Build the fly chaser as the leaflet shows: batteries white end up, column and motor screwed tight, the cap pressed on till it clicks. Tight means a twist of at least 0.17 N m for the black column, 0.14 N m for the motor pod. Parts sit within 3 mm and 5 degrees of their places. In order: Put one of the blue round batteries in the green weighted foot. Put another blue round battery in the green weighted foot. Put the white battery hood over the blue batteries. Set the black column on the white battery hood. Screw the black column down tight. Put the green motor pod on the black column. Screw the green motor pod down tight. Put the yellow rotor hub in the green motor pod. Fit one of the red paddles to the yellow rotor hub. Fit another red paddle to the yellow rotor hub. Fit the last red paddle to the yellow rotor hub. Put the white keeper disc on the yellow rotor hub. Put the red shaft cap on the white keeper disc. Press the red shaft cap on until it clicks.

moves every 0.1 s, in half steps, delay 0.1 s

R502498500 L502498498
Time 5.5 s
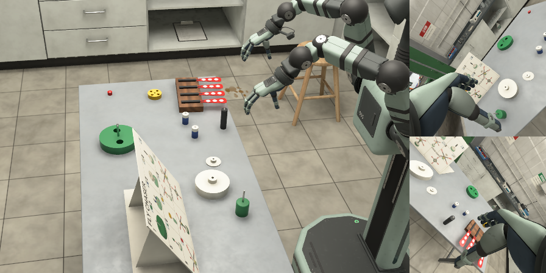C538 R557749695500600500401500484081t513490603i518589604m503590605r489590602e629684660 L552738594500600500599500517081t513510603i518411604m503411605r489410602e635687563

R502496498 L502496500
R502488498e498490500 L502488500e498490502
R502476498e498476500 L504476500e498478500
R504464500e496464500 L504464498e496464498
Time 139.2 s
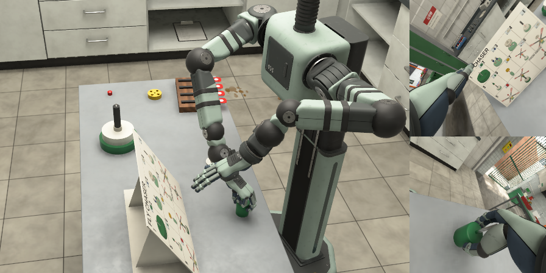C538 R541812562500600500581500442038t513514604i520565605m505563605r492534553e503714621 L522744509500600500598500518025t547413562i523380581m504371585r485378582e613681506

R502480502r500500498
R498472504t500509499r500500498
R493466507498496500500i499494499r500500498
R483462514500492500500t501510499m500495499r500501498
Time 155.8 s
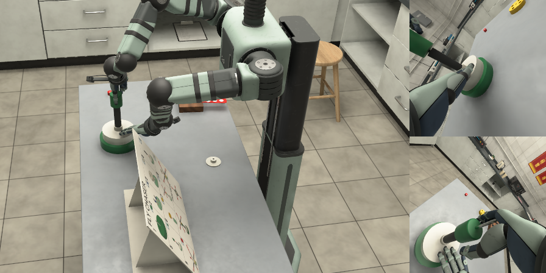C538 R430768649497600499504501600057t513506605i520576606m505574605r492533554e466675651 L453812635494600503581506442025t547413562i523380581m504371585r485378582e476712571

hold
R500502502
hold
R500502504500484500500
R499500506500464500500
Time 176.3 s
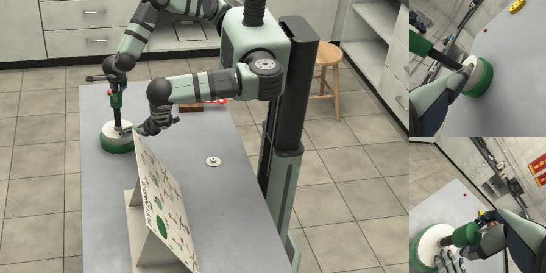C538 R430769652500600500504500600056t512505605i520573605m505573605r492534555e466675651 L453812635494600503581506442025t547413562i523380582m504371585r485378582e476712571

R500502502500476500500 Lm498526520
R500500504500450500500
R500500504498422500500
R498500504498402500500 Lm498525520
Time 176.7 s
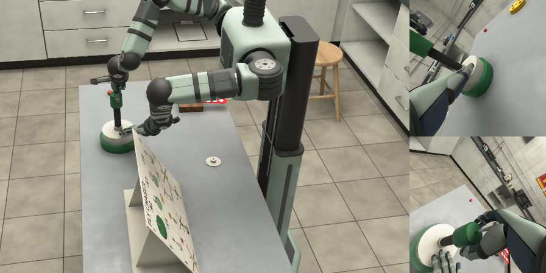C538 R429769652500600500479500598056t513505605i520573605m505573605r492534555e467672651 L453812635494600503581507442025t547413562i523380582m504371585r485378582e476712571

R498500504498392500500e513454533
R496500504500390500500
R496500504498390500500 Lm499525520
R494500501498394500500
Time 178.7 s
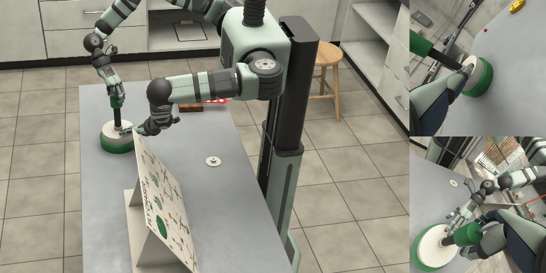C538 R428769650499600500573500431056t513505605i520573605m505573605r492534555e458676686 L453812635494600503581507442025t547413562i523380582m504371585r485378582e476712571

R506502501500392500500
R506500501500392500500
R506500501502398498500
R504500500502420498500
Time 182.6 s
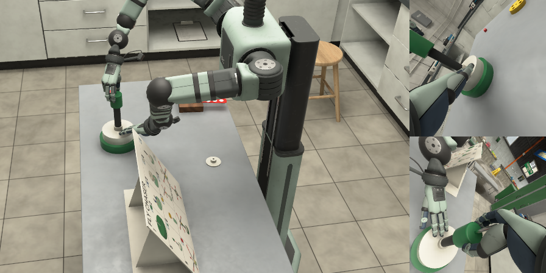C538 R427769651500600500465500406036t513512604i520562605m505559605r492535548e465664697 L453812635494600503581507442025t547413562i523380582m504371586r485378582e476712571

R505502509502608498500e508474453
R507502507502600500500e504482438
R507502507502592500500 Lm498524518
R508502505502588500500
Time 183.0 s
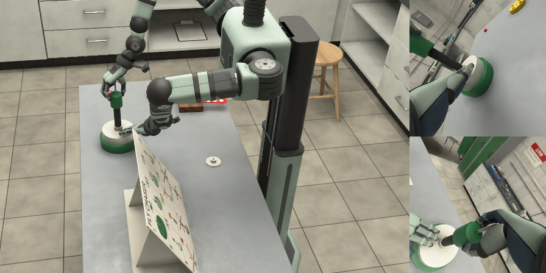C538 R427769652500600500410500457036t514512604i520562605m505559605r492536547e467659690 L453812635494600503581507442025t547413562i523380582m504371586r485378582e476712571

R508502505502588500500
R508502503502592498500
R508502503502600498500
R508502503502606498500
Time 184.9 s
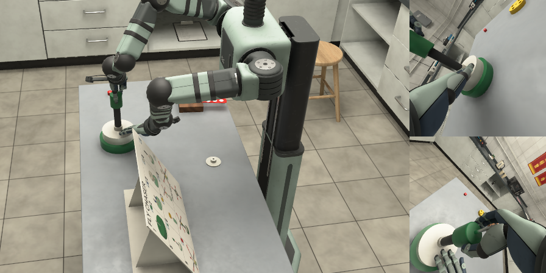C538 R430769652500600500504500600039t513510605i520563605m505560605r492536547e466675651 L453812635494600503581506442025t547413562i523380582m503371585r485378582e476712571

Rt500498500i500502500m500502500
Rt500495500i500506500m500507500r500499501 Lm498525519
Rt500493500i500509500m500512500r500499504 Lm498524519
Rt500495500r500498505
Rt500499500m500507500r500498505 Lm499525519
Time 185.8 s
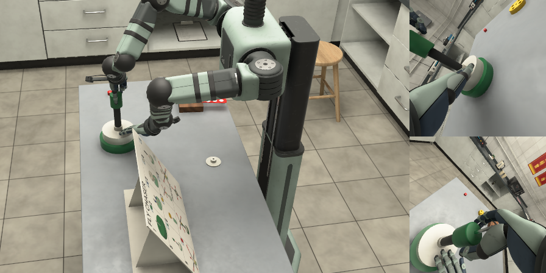C538 R430769652500600500504500600056t513504605i520573605m505573605r492533554e466675651 L453812635494600503581507442025t547413562i523380582m504371585r485378582e476712571

R500502500500484500500
R500502502500464500500
R500500504500436500500 Lm498525519
R499500506500410500500
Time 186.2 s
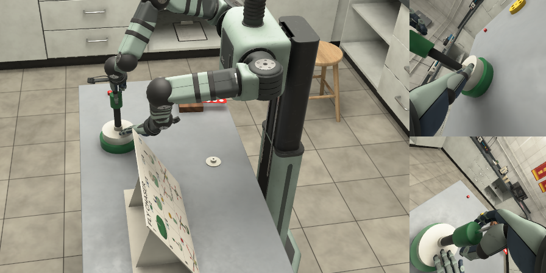C538 R430770652500600500492500600055t513505605i520573605m505573605r492533555e466673652 L453812635494600503581507442025t547413562i523380582m504371586r485378582e476712571

R497498506498396500500
R498500504498390500500
R496500502498390500500e503462551
R494500501498392500500
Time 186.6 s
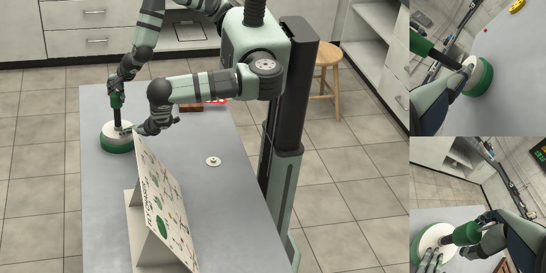C538 R429770653500600500429500570055t513505605i520573605m505573605r492533555e470663657 L453812635494600503581507442025t547413562i523380582m504371586r485378582e476712571

R494500501498400502500
R496500502498408502500e494482586
R496498500498410502500
R494498497498412500500
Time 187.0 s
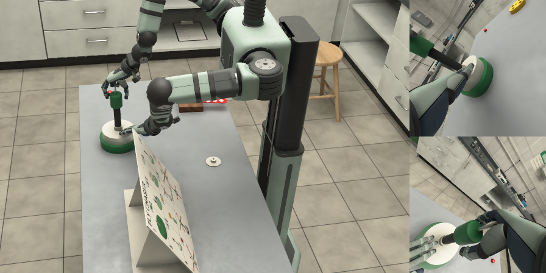C538 R428770653500600500400500504055t513505605i520573605m505573605r492534555e469658672 L453812635494600503581507442025t547413562i523380582m503371585r485378582e476712571

R492498497498412500500
R494500497498406502500
R496500498498396502500
R496500496500392500500
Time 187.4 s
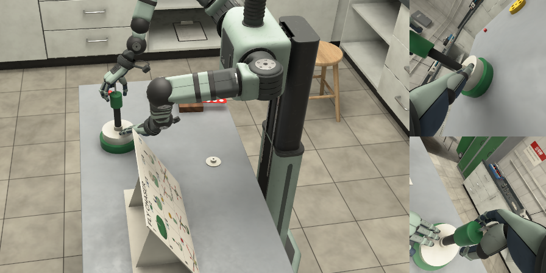C538 R428770652500600500418500443055t513505605i520573605m505573605r492533555e467660693 L453811635494600503581507442025t547413562i523380582m503371586r485378582e476712571

R496500496500390500500
R499500494500390500500 Lm499525518
R498500496498390500500
R500502496498390500500
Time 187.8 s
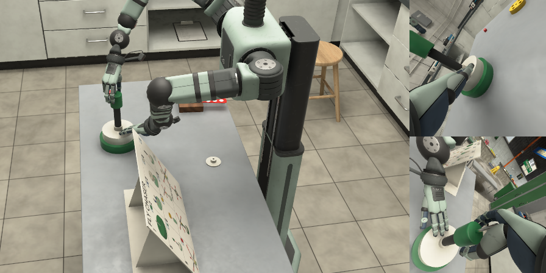C538 R427769651500600500481500402055t513505605i520573605m505573605r492533555e464666697 L453811635494600503581507442025t547413562i523380582m503371586r485378582e476712571

R502502496500390500500
R507500495500390500500 Lm499526519
R507500495500392500500
R506500497500392500500
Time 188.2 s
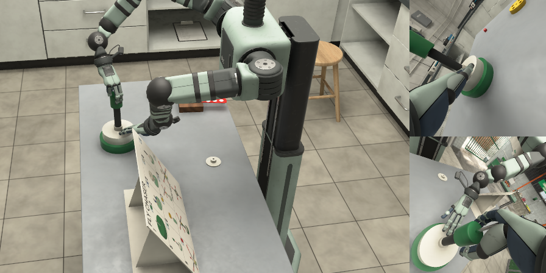C538 R427769650500600500557500418055t513505605i520573605m505573605r492533555e458675688 L453812635494600503581507442025t547413562i523380582m503372586r485378582e476712571

R506500499500392500500
R506500501500392500500
R506500501502392500500
R506500501502408500500 Lm499526520
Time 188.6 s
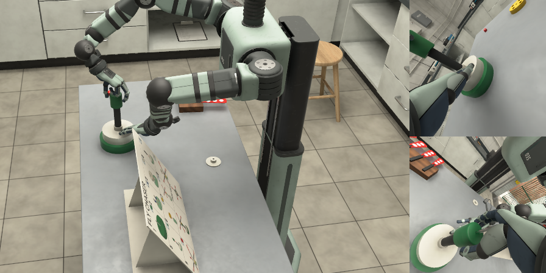C538 R428770650500600499599500483055t513505605i520573605m505573605r492533555e456684674 L452812635494600503581507442025t547413562i523380582m504372586r485378582e476712571

R504500500500430500500
R504500502500460498500
Lm498525520
R500502502500498500500
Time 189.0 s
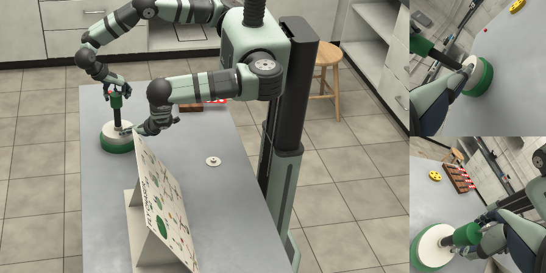C538 R429769650500600500594500535055t513505605i520573605m505573605r492533555e458687661 L453812635494600503581507442025t547413562i523380582m504371585r485378582e476712571

hold
Ri499499500m500499500
Rt500504500i499496500m500496500 Lm499525519
Rt500505500i500495500m500495500
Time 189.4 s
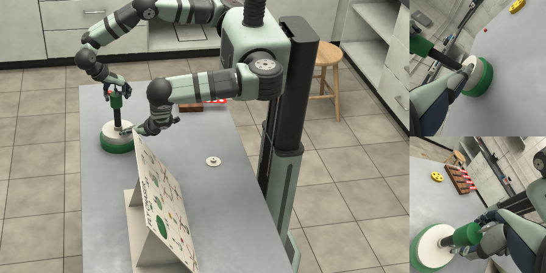C538 R429770650500600500593500536055t513505605i520572605m505573605r492533555e458687661 L453812635494600503581506442025t547413562i523380582m504371585r485378582e476712571

Ri500495500m500495500
Rt499504500i500495500m500495500
Rt499504500i500495500m500495500
Rt500504500i500495500m500495500
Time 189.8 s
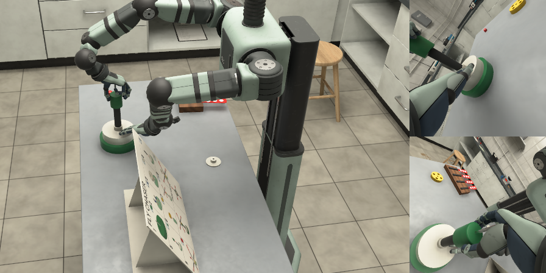C538 R429770650500600500593500536044t513510605i520566605m505567605r492533555e458687661 L453812635494600503581507442025t547413562i523380582m504371586r485378582e476712571

Rt500499500i500495500m500495500
Ri500499500m500495500 Lm498525519
Rm500495500
Rm500495500
Rt500506500i500497500m500499500
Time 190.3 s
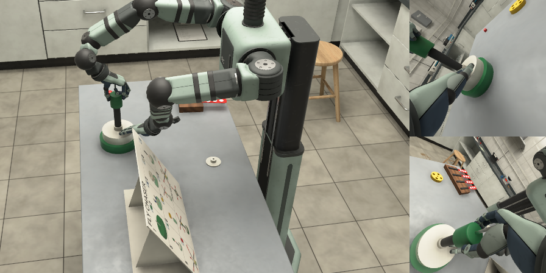C538 R429770650500600500593500536040t513509605i520563606m505560605r492533555e458687661 L453812635494600503581507442025t547413562i523380582m504371586r485378582e476712571

R500500500t501511499i500494499m500497499r500500498
Rm500497498
Rt501511499i499494499m500495498r500500497
R500500502500514500500t501513498i499493499m500494498
R500500500500536500500r500500498
R498500500500564500500t501515498i499491498m500492498r500500498
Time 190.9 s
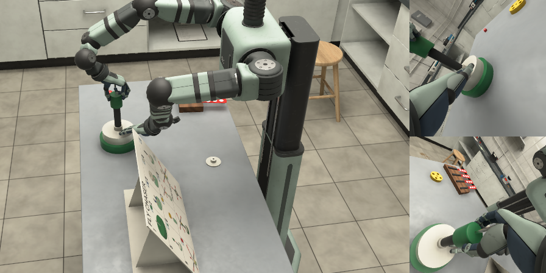C538 R429770650500600500594500533037t513512605i520562605m505560605r492534552e458687662 L453812635494600503581507442025t547413562i523380582m504371586r485378582e476712571

R496500500500588500500r500500498
R496500502500602500500r500500498
R496500502500608500500t502516497i499490498r500500498
R494500501500610500500t503518497i499489498m499491497r500501498
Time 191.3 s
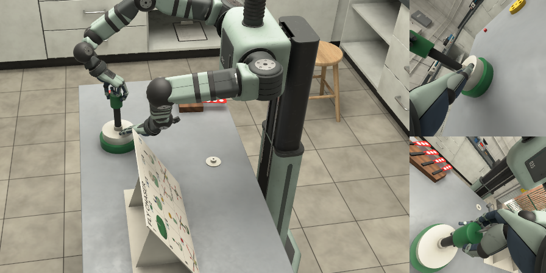C538 R429770650500600500597500476036t511512604i520562605m506560605r492534550e456684675 L453812635494600503581507442025t547413562i523380582m504371586r485378582e476712571

R494500503500608500500t504521496i498488498m499490497
R496500504500608500500e520452564
R495500506500608500500r500501499
R497500506502608500500i499487497
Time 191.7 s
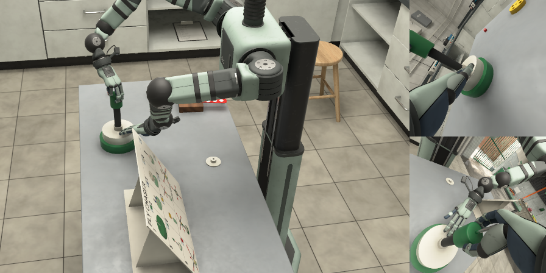C538 R428770650500600500552500414036t512513604i520562606m505560605r492534548e458675689 L453811635494600503581507442025t547413562i523380582m504371586r485378582e476712571

R497500506502608500500
R499500508502608500500 Lm499525518
R501500508500610500500
R503500508500610500500
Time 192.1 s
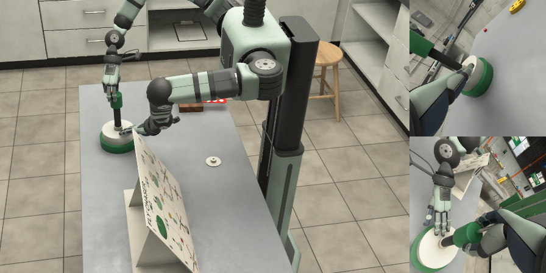C538 R427770651500600500478500403036t512513604i521562606m505559605r492535547e464666697 L453812635494600503581507442025t547413562i523380582m504371586r485378582e476712571

R503502508502608498500
R505502507502602498500e507476446
R505502507502592500500e502484436
R505502507504588500500 Lm498525519
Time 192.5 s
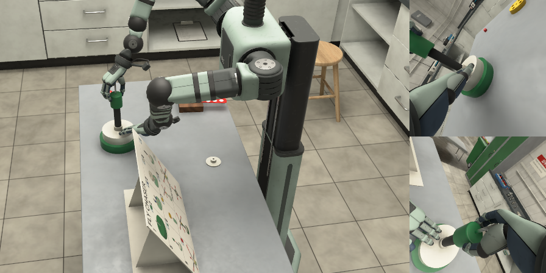C538 R427770652500600499416500446035t513513604i521562606m505560605r492535547e467660693 L453812635494600503581507442025t547413562i523380582m504371585r485378582e476712571

R508502505504586498500
R508502503502586498500
R508502503502590498500
R508502503504596498500 Lm498525520
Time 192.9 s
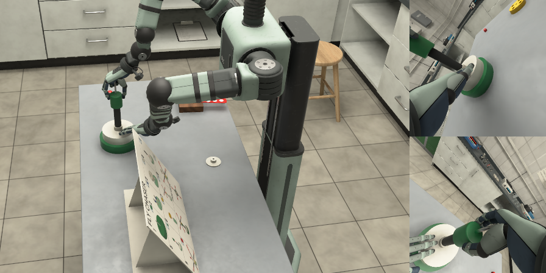C538 R428770652500600499400500505035t513513605i521562606m505559605r492535547e468658673 L453812635494600503581506442025t547413562i523380582m504371585r485378582e476712571

R508502503504592498500 Lm498526520
R508502503502580500500
R506502503502568500500
R504502500502560498500
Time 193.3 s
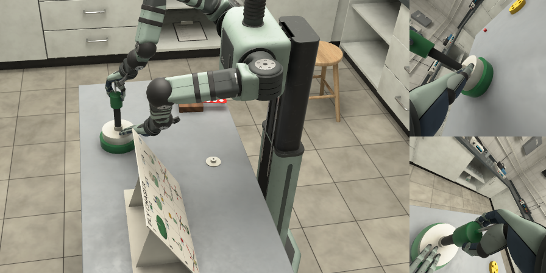C538 R429770652499600499422500563035t514513605i521562606m505559605r492535547e470663658 L453812635495600503581506442025t547413562i523380582m504371585r485378582e476712571

R504502500500554498500
R504502500500550498500
R504502500500550498500
R504502500500550498500
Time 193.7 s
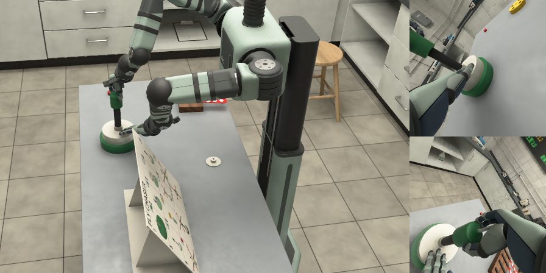C538 R429770652500600500453500588035t512513604i521562605m505559605r492535547e468667654 L453812635494600503581506442025t547413562i523380582m504371585r485378582e476712571

R504502500500550500500
R504500500500550500500
R502500500500544498500
R500500500500532498500t506520496i496487497r500501499
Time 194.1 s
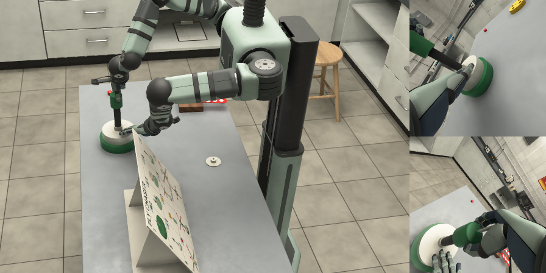C538 R430770652499600500488500599034t510513604i522562605m505558605r492535547e467673652 L453812635494600503581506442025t547413562i523380582m504371585r485378582e476712571

R500500500500520500500
Rt509520496i497487497m501494498
hold
hold
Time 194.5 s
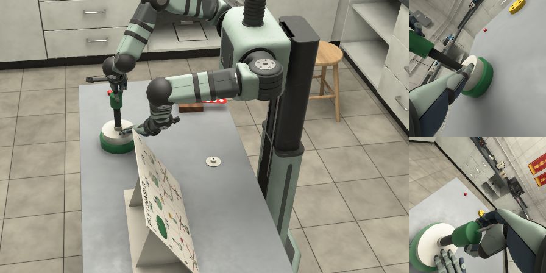C538 R430770652500600500504500600033t508514604i520561605m505557605r492536547e466675651 L453812635494600503581506442025t547413562i523380582m504371585r485378582e476712571

Rt510520496
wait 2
Rt507513498i498491498m499496499
Rt502503500i500498500m500499500
Rt500499500i500501500m500501500
Lm499526520
Rt501499500i500501500m500501500
Ri500501500m500501500
